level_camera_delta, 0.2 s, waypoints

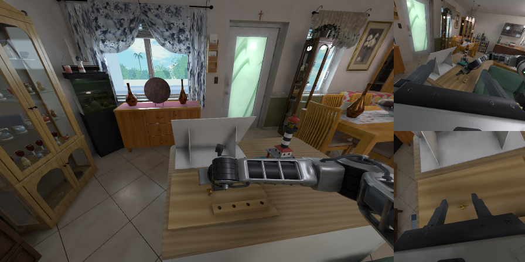R 54 401 377, -8 79 61, 99 0 13, 56. L -308 95 178, 82 7 57, 56 5 -82, 110. Base. Camera 494, 0 45 89, 100 0 0

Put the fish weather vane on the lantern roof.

R496502499500499501500 L500500500 B500500500
